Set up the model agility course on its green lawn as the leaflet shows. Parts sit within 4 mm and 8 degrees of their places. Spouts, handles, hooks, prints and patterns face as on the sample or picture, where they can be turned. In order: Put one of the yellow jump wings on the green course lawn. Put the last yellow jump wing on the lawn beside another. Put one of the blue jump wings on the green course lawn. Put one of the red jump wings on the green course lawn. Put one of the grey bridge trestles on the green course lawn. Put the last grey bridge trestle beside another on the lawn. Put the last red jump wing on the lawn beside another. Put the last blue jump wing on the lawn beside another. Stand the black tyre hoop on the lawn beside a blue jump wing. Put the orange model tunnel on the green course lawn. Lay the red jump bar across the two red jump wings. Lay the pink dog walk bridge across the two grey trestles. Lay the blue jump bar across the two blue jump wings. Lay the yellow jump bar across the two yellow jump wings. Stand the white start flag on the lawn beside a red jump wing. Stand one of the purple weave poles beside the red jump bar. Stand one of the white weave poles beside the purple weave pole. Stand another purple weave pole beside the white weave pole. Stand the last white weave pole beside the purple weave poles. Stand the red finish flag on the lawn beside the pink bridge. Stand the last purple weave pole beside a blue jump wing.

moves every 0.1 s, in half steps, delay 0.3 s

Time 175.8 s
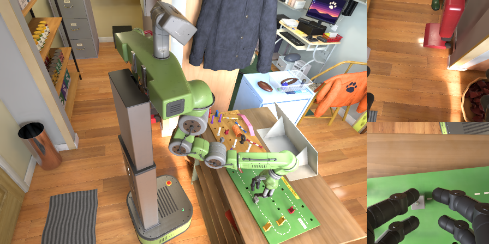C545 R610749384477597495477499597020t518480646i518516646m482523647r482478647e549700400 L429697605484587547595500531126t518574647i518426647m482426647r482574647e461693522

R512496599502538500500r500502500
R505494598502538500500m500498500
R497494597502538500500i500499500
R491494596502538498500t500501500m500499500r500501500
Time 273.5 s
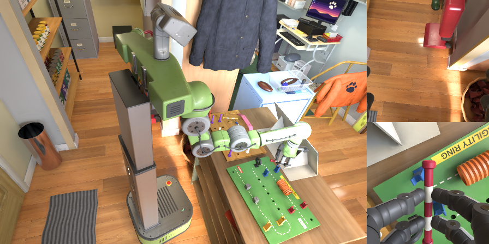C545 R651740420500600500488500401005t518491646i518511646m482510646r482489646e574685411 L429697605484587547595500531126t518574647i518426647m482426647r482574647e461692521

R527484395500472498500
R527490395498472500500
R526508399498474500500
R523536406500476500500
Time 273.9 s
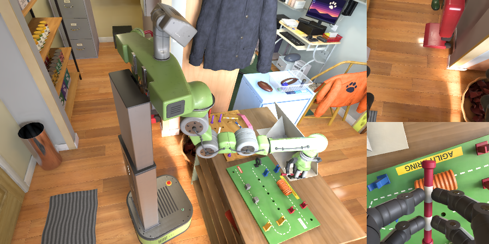C545 R657736398500600500508500400005t518491646i518511646m482510646r482489646e580679401 L429697605484587547595500531126t518574647i518426647m482426647r482574647e461692521

R518566426500482498500
R512584449498488498500
R506580475498492498500
R502560490
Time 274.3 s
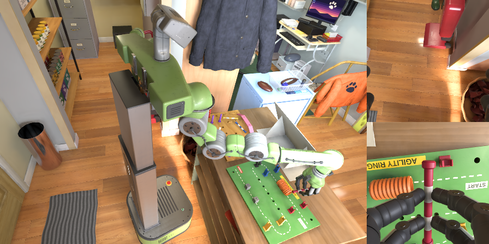C545 R662739377499600500527500404005t518491646i518511646m482510646r482489646e587675391 L429697605484587547595500531126t518574647i518426647m482426647r482574647e461693521

R498534500
hold
hold
hold
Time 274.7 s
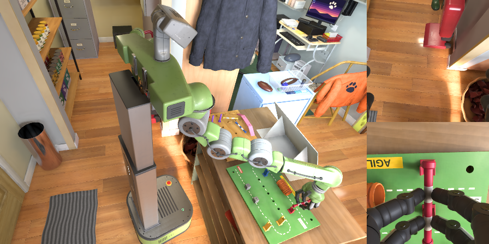C545 R665754369499600500534500406005t518491646i518511646m482510646r482489646e591679387 L430697605484587547595500531126t518574647i518426647m482426647r482574647e461693521

hold
hold
R498506500500498500500
R498512498
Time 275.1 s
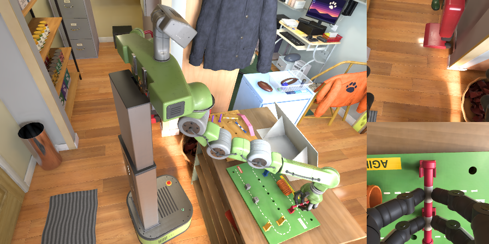C545 R664756369500600500534500406005t518491646i518511646m482510646r482489646e590680387 L429697605484587547595500531126t518574647i518426647m482426647r482574647e461693521

R498516498500498500500
R498518498
R498518500
R498516500
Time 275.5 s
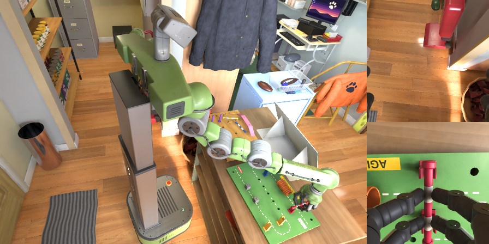C545 R664758369500600500534500406005t518491646i518511646m482510646r482489646e591681387 L429697605484587547595500531126t518574647i518426647m482426647r482574647e461693521

R498510500
hold
hold
hold
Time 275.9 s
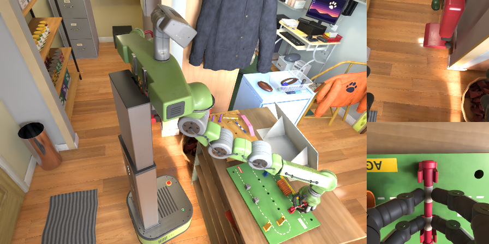C545 R664761369500600500535500406005t518490646i518511646m482510646r482489646e591682387 L429697605484587547595500531126t518574647i518426647m482426647r482574647e461693521

Rt500507497i500492497m500491496r500509496
Rt500502499i500497499m500497499r500503499
Rt500499500i500501500m500501500r500499500
Rt500499500i500501500m500501500r500499500
Rt500498500i500502500m500502500r500498500
R498500500t500498500i500502500m500502500r500498500
Rt500494500i500505500m500506500r500495500
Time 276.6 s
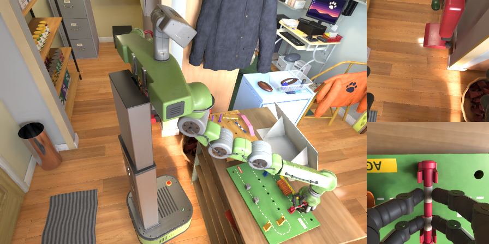C545 R665761369500600500535500406007t518489646i518512646m482511646r482488646e592682387 L429697605484587547595500531126t518574647i518426647m482426647r482574647e461693521

hold
hold
hold
hold
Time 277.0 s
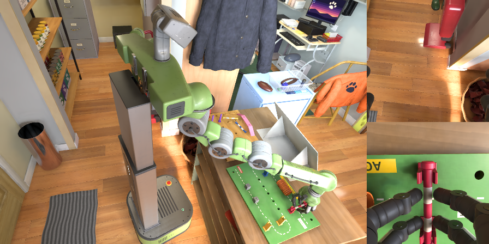C545 R665762369500600500535500406013t518486646i518515646m482514646r482485646e592682387 L430697605484587547595500531126t518574647i518426647m482426647r482574647e461693521

hold
R498474502e493504503
R495446503500504500500e491504505
R488420512500512500500
R478410523500522500500t500497500i500503500m500503500r500497500
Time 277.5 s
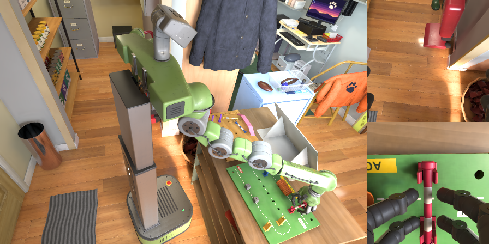C545 R665762369500600500535500406020t518482647i518518646m482518646r482482646e591682387 L429697605484587547595500531126t518574647i518426647m482426647r482574647e461693521

R473420532500530500500t500491500i500509500m500509500r500491500
R470438538500534502500t500491500m500509500r500491500
R469458540502536502500
R469470540502538502500
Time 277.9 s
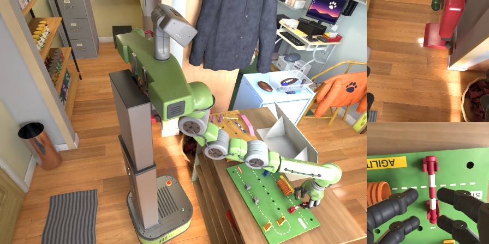C545 R663747371500600500527499404021t518481647i518519646m482518646r482482646e587682389 L430697605484587547595500531126t518574647i518426647m482426647r482574647e461692521

R468478537500538502500
R468482537500538502500
R470488538502538500500
R470492538502538500500
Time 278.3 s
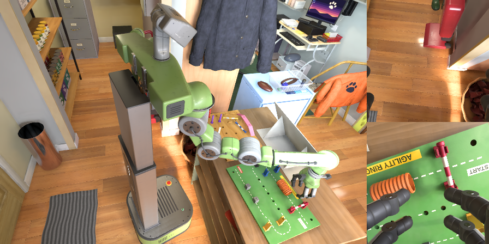C545 R657737379500600500502500400038t518473647i518527646m482527646r482473646e581684393 L429697605484587547595500531126t518574647i518426647m482426647r482574647e461692521

R470494538500536502500
R470494538500536502500
R470494538500536500500
R470496538500538500500
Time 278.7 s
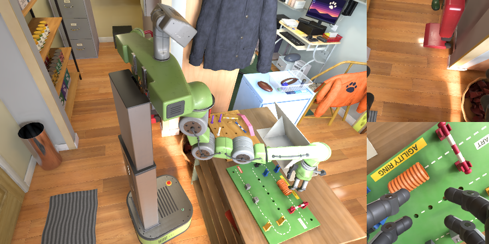C545 R651735387501600500474500403038t518472647i518527646m482527646r482473646e575687397 L429697605484587547595500531126t518574647i518426647m482426647r482574647e461692521

R468494537502538502500
R470494538502536502500
R470496536500536500500
R472500534500534500500e477508515
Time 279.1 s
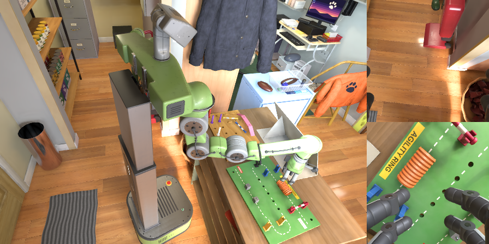C545 R644734396500600499449500414038t518472647i518527646m482527646r482473646e570690401 L429697605484587547595500531126t518574647i518426647m482426647r482574647e461692521

R477500527500528500500e482500511 Le499506506
R485498518500518500500e489496508
R491500509e495498503
Re500498500
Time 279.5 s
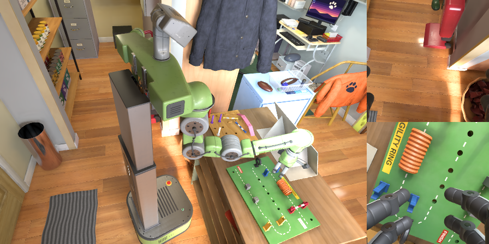C545 R638733403500600500428500430038t518472647i518527646m482527646r482473646e564693404 L429697605484587547595500531126t518574647i518426647m482426647r482574647e461692521

R498500498
hold
hold
hold
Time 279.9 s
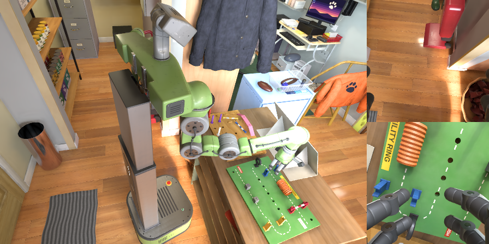C545 R636733406500600499423500436038t518472647i518527646m482527646r482473646e562692405 L429697605484587547595500531126t518574647i518426647m482426647r482574647e461693522

B500500503
B498501512
B496501525
R496498499500502500500 B494501538
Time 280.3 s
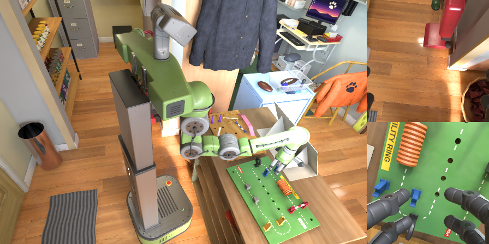C545 R636733406500600500423500436038t518472647i518527646m482527646r482473646e562692405 L429697605484587547595500531126t518574647i518426647m482426647r482574647e461693522

B493502550
R496498499500500500500 B491503560
R498498500 B490503568
B489502573
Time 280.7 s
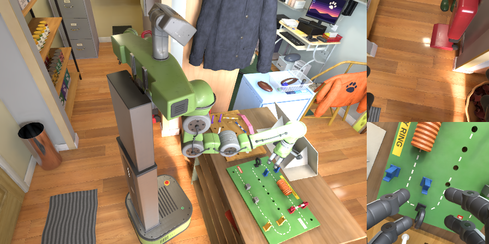C545 R637733419500600500428500430038t518472647i518527646m482527646r482473646e563692410 L414697600480587546592500539126t518574647i518426647m482426647r482574647e454693520

B489502577
B489502579
B489503578
B489503574
